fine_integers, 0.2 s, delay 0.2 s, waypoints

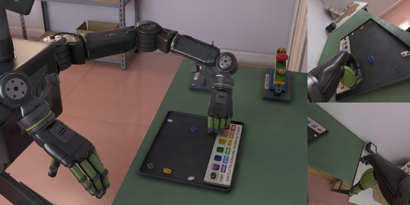R 384 -273 211, 0 0 -100, 100 0 0, 96, tips 15 -12 123, 21 106 124, 4 106 125, -13 107 122, -28 104 102. L 549 283 1, -7 -4 -100, -14 99 -3, 0, tips 18 -40 106, 19 -53 108, 7 -44 69, -10 -41 61, -22 -40 55. Base. Camera 745 -843 789, -28 81 -52, 94 33 0
38372,-27340,21136,22168,22194,9,9600,1495,-1204,12306,2111,10564,12424,395,10633,12533,-1254,10668,12163,-2815,10435,10223,54900,28349,107,2206,-30611,484,0,1755,-3990,10647,1935,-5336,10817,679,-4358,6881,-983,-4110,6096,-2164,-4010,5541,0,0,0

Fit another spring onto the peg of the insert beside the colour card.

38339,-27321,21151,22195,22210,-30,9600,1492,-1200,12307,2112,10562,12425,393,10631,12533,-1256,10666,12164,-2816,10434,10224,54991,28364,52,2200,-30626,482,37,1753,-4250,10543,1976,-5062,10656,676,-4356,6919,-990,-4123,6105,-2085,-3911,5674,-33,-40,-3
